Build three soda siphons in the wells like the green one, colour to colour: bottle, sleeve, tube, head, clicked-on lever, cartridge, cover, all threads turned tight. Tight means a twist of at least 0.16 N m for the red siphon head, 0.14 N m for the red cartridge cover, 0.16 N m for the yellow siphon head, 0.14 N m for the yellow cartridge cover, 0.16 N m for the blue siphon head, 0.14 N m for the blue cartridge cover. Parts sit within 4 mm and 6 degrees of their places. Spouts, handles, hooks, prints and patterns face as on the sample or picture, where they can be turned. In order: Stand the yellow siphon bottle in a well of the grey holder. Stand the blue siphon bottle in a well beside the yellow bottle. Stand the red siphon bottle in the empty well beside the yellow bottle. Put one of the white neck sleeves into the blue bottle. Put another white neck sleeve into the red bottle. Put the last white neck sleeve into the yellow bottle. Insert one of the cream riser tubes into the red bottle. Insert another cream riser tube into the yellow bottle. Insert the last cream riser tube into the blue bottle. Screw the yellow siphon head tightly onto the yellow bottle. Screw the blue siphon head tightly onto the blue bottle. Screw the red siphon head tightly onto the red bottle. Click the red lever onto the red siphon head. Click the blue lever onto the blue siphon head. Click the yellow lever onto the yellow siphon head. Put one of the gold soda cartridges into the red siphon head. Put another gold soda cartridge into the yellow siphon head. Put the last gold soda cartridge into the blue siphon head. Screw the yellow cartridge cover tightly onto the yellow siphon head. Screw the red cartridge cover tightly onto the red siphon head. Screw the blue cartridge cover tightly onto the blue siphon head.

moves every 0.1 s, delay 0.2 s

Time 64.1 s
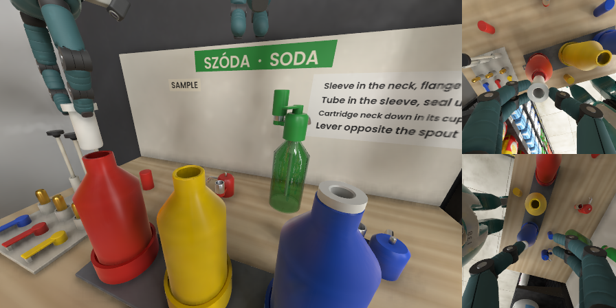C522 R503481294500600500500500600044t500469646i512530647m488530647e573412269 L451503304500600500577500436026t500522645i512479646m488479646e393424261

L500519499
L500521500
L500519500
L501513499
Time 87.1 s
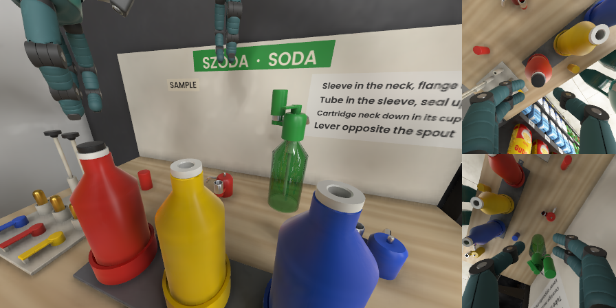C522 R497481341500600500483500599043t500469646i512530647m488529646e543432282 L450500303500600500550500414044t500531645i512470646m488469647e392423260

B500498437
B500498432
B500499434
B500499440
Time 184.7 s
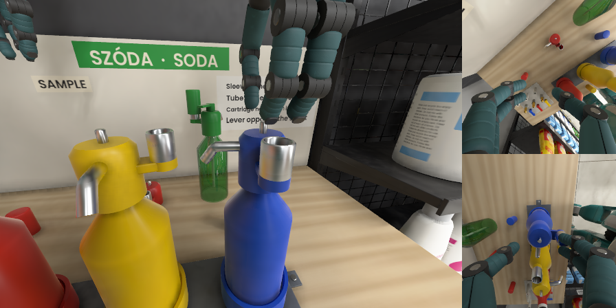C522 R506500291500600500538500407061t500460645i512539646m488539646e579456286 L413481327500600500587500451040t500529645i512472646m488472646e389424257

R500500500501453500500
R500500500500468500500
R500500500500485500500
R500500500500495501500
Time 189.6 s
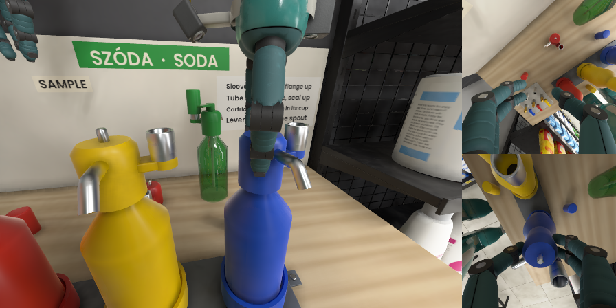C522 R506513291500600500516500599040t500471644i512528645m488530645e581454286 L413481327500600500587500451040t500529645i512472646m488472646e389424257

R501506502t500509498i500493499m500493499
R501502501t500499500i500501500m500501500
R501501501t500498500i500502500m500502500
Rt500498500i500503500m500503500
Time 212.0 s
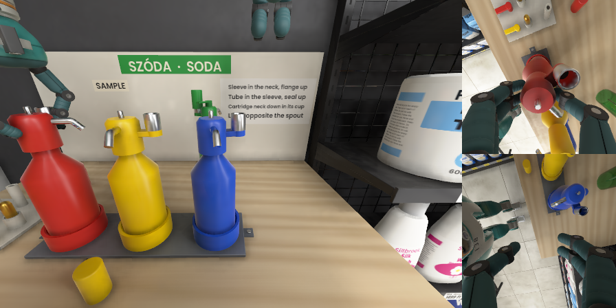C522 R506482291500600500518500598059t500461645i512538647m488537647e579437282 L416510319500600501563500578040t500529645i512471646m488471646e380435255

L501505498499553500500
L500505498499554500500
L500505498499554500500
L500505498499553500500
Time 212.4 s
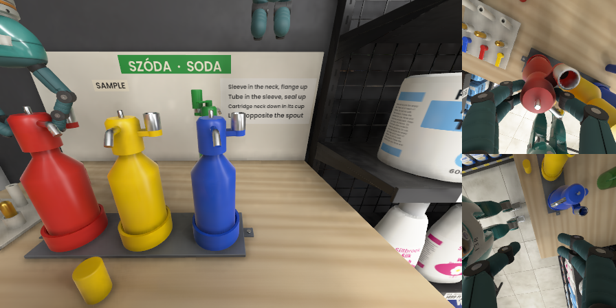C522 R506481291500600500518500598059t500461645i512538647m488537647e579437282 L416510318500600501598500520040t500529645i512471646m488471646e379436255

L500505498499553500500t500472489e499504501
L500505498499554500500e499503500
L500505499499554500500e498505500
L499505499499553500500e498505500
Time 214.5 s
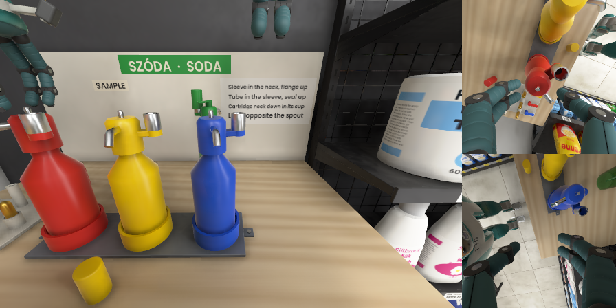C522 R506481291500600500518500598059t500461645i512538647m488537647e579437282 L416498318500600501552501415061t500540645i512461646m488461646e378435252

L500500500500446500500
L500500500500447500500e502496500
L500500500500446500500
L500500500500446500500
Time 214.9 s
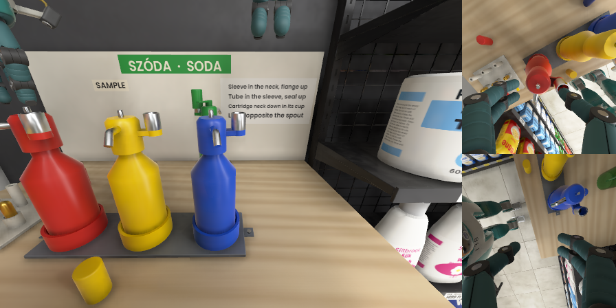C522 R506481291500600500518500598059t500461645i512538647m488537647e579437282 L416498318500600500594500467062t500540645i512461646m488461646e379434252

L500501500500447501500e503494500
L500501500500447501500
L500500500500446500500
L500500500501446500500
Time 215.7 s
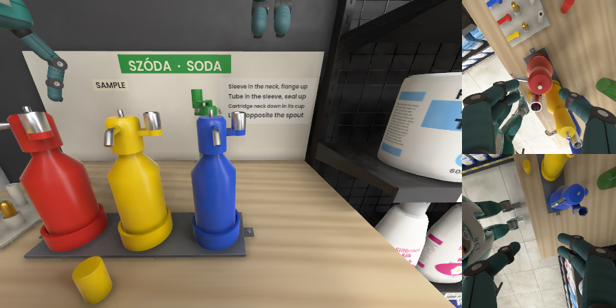C522 R506481291500600500518500598059t500461645i512538647m488537647e579437282 L416498318500600501532499595062t500540645i512461646m488461646e381429252

L500501500500446500500e504493500
L500500500500447500500
L500500500500446500500
L500500500500446500500
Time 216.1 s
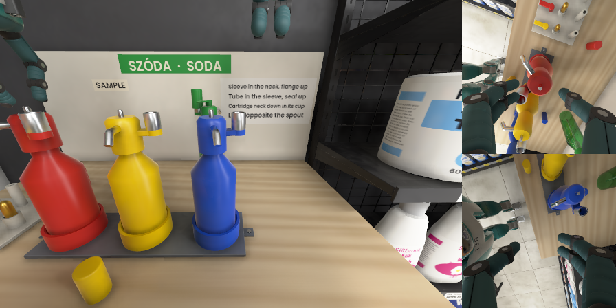C522 R506481291500600500518500598059t500461645i512538647m488537647e579437282 L416498318500600500455500589062t500540645i512461646m488461646e382427252

L500500500500447500500
L500500500500447500500e505492500
L500500500500447500500
L500500500500448501500
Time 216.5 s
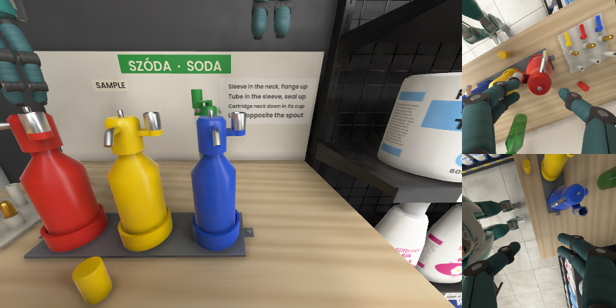C522 R506481291500600500518500598059t500461645i512538647m488537647e579437282 L416498317500600500405500530062t500540645i512461646m488461646e383425251

L500501500500451501500
L500500501501467500500
L500500500500484500500
L500500499500495500500
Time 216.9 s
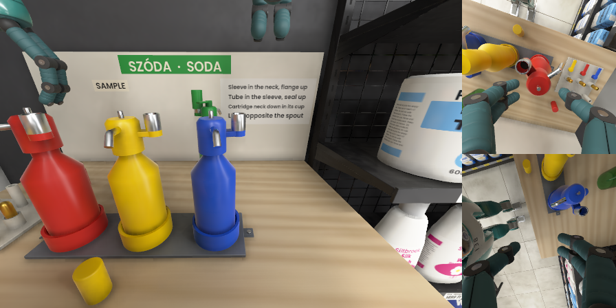C522 R506482291500600500518500598059t500461645i512538647m488537647e579437282 L416498318500600501406500465062t500540645i512461646m488461646e385423251

L500500500500499500500
hold
hold
L500507501500503500500
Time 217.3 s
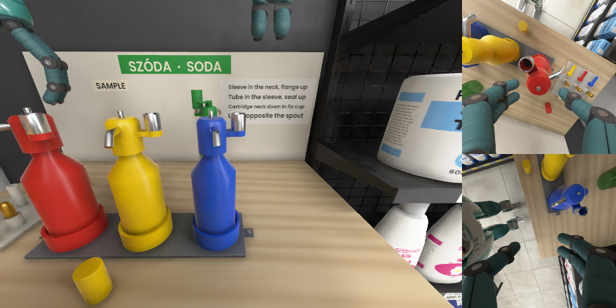C522 R506482291500600500518500598059t500461645i512538647m488537647e579437282 L416498318500600500408500461062t500540645i512461646m488461646e385423251

L499515502500505500500
L499522501
L500524500500502500500t500496500i500504500m500504500e497512506
L500521500t500488500i500512500m500512500
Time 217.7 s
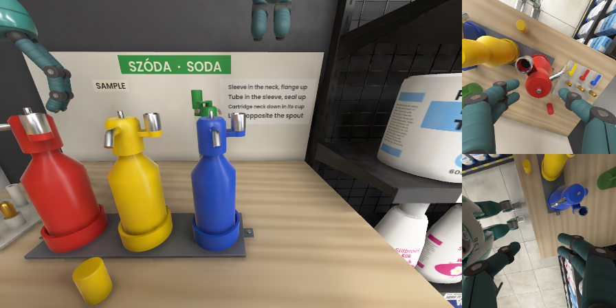C522 R506482291500600500518500598059t500461645i512538647m488537647e579437282 L415504318500600500406500465062t500540645i512461646m488461646e384425253

L499516500
L500508500t500496500i500503500m500503500
Lt500486497i500510498m500510498
L500502500t500474491i500520494m500519494
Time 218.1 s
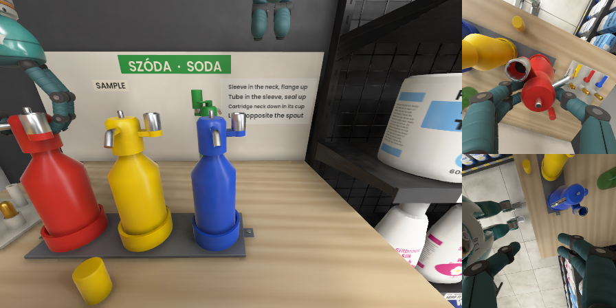C522 R506481291500600500518500598059t500461645i512538647m488537647e579437282 L415510318500600500406500466045t500532645i512469646m488470646e384428254

Lt500467487i500525492m500525492
hold
L500501500500503500500t500467487i500526492m500526492
L500503501500518500500t500468487
L500504501500536500500m500525492
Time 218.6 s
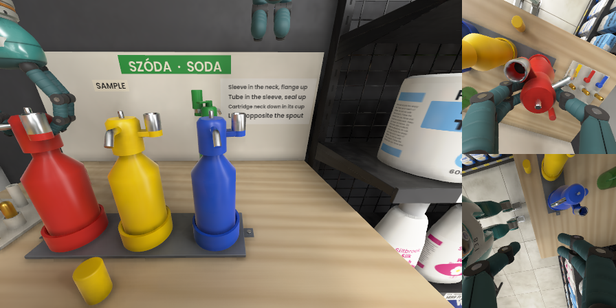C522 R506482291500600500518500598059t500461645i512538647m488537647e579437282 L415511318499600500406500466041t500529644i512471646m488471646e384429255

L500504501499548500500
L500504500499553500500
L500504500499554500500e497505500
L501504500499555499500e498505501
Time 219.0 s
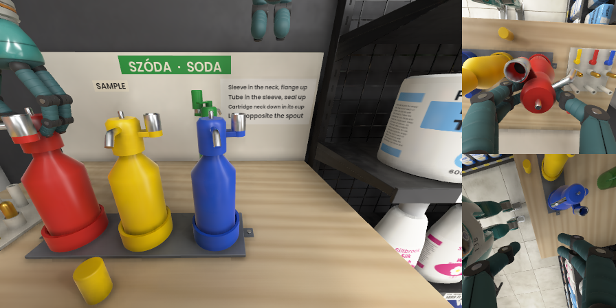C522 R506482291500600500518500598059t500461645i512538647m488537647e579437282 L415511319499600500402499519041t500529644i512471646m488471646e382431255

L501504500499555499500t500469488i500525493m500524493e498505501
L501504500500555500500
L501504500500555500500
L501504500499555500500
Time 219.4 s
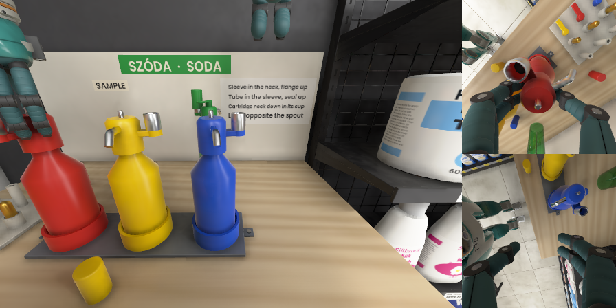C522 R506481291500600500518500598059t500461645i512538647m488537647e579437282 L415511319500600501454499589041t500529644i512471646m488471646e381433255

L501504500499555500500
L501504500499555500500e499504501
L500504499499555500500e499504501
L501504499499555500500e498504500
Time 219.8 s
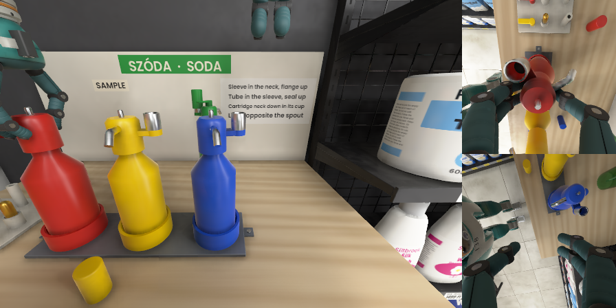C522 R506481291500600500518500598059t500461645i512538647m488537647e579437282 L416511319500600501522499597041t500529644i512471646m488471646e380435255

L501504499499555500500e498504500
L500504499499555500500
L500504499499555500500
L500504499499554500500
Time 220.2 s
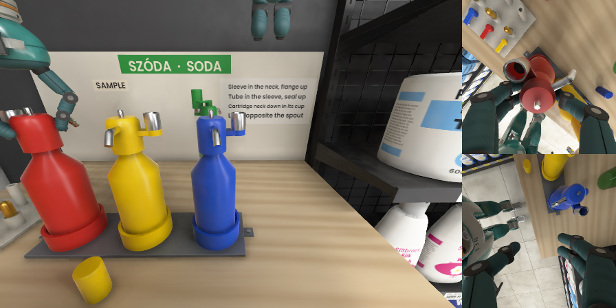C522 R506481291500600500518500598059t500461645i512538647m488537647e579437282 L416511319499600501586500552041t500528644i512470646m488471646e379437255

L500504500499550500500
L500504500499543500500e500502501
L499504500500526500500
L500504500
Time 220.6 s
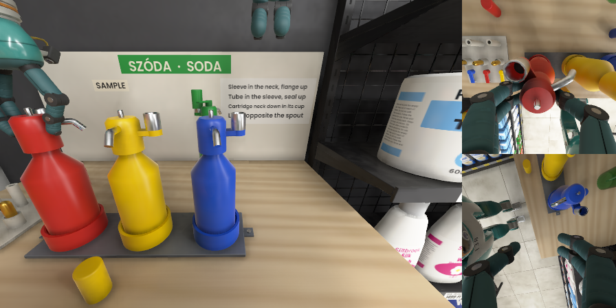C522 R506481291500600500518500598059t500461645i512538647m488537647e579437282 L416511318500600500596501473040t500529644i512471646m488471646e379439255

hold
hold
L500502500t500485496i500513497m500513497
L500501500t500499500i500501500m500501500
L500500500t500501500i500499500m500499500
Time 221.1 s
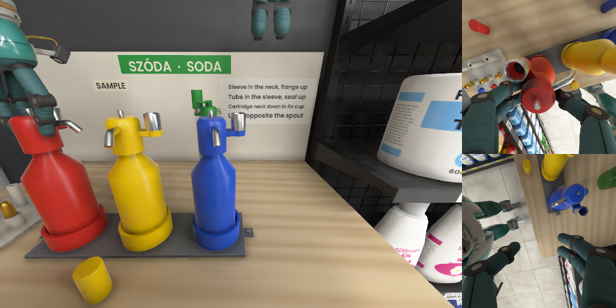C522 R506481291500600500518500598059t500461645i512538647m488537647e579437282 L416511318500600501594501466044t500530645i512469646m488469646e378438255

L500499500
L500489500t500501500i500499500m500499500
L500478501500499500500t500502500i500498500m500498500
L500471501500491500500t500508500i500492500m500492500
L499474500500481500500t500510500i500493500m500491500
L499484500500467500500t500507501m500494500
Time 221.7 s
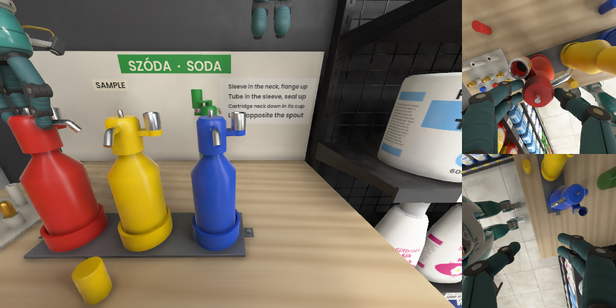C522 R506481291500600500518500598059t500461645i512538647m488537647e579437282 L416505318500600501595501467047t500532645i512467646m488468646e379436253

L500494500500456500500m500498500e503492499
L500500500500451500500
L500500500500450500500
L500500500500450500500
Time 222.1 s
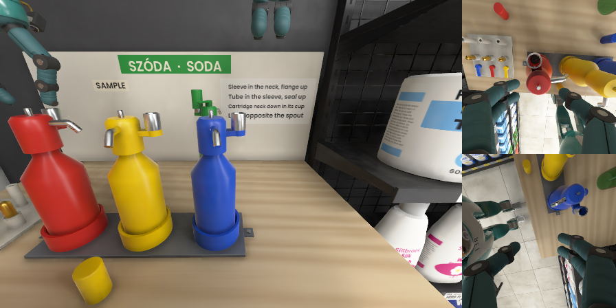C522 R506481291500600500518500598059t500461645i512538647m488537647e579437282 L416499318500600501598500520062t500541645i512461646m488461646e379433253

L500500500500449500500
L500501500500449500500e503494500
L500501501500449500500
L500500500500449500500
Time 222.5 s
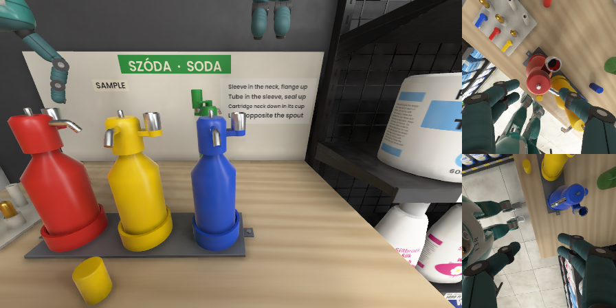C522 R506481291500600500518500598059t500461645i512538647m488537647e579437282 L416499318500600500559500581062t500541646i512461646m488461646e380432253

L500499500500449500500
L500500500500450500500e504493500
L500501500500450500500
L500500500500451501500
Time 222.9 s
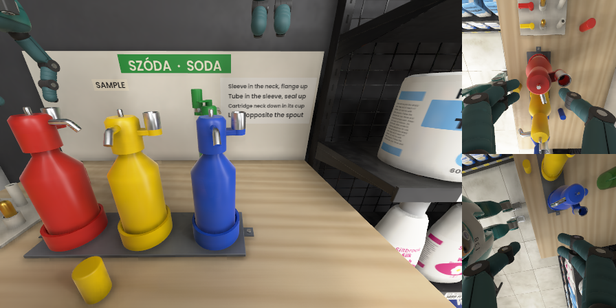C522 R506481291500600500518500598059t500461645i512538647m488537647e579437282 L416498318500600500488500599062t500541646i512461646m488461646e381429252

L499501500500455501500
L500500501501470500500
L500500500500486500500
L500500500500496500500
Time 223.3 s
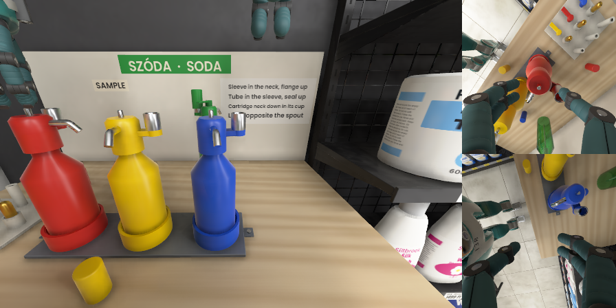C522 R506481291500600500518500598059t500461645i512538647m488537647e579437282 L415499318499600500428499570062t500541646i512461646m488461646e382428252

L500500500500499500500
hold
hold
L500507500500498500500
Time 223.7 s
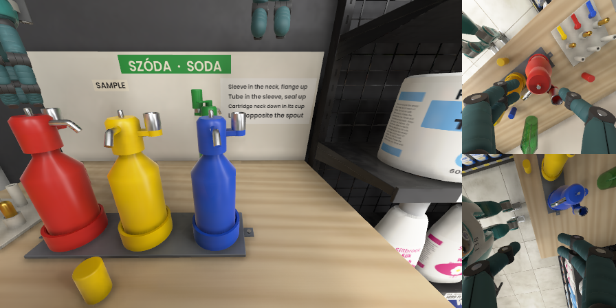C522 R506481291500600500518500598059t500461645i512538647m488537647e579437282 L416498318500600500424499565062t500541646i512461646m488461646e382428252

L499515500500497500500
L499522500500497500500
L500524500t500496500i500504500m500504500
L500522500t500488500i500512500m500512500e501504504
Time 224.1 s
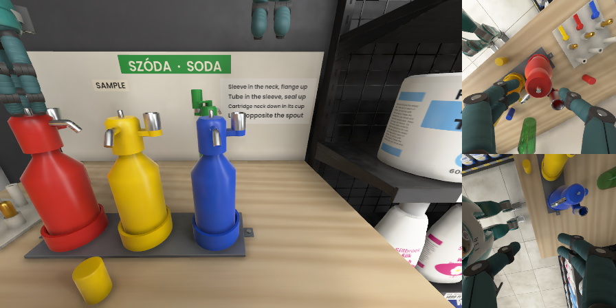C522 R506481291500600500518500598059t500461645i512538647m488537647e579437282 L415505318500600500421499562062t500541646i512461646m488461646e382430253

L500516500t500488500m500512500
L501508500t500495499i500503500m500503500
Lt500485496i500511498m500511498
Lt500473490i500520494m500519494
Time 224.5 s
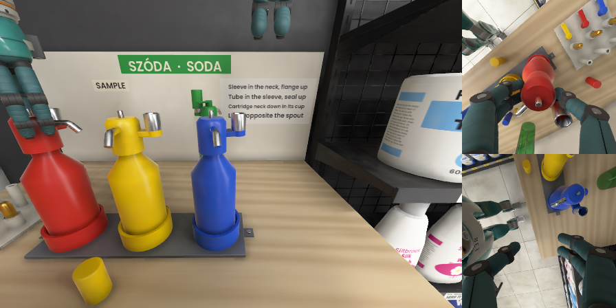C522 R506481291500600500518500598059t500461645i512538647m488537647e579437282 L415511319499600501421499562045t500532645i512469647m488470646e382431255

Lt500467487i500526492m500525492
L500501500
L500501500500503500500t500468487i500526491m500525492
L500502500500519500500i500526492m500524493
L500504500500536500500t500469488
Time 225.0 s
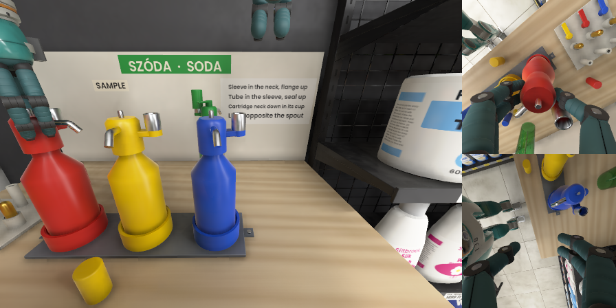C522 R506482291500600500518500598059t500461645i512538647m488537647e579437282 L415511319500600501421499562041t500529645i512471646m488472646e382432255

L500504500499548500500
L500504500499553500500e498505501
L500504500499554500500e498504500
L500504500500555500500e498504500
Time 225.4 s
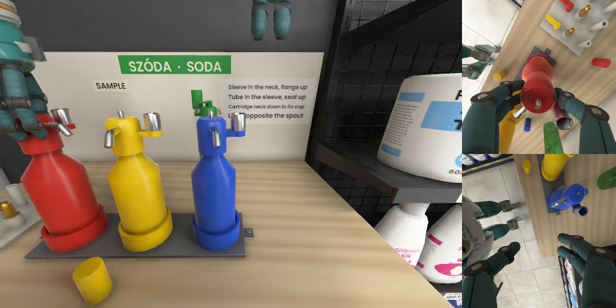C522 R506482291500600500518500598059t500461645i512538647m488537647e579437282 L415511319500600500465499594041t500529644i512471646m488472646e381434255

L500504500500556500500t500470488i500525492m500523493
L500504500499556500500
L500504500499555500500
L500504500500555500500
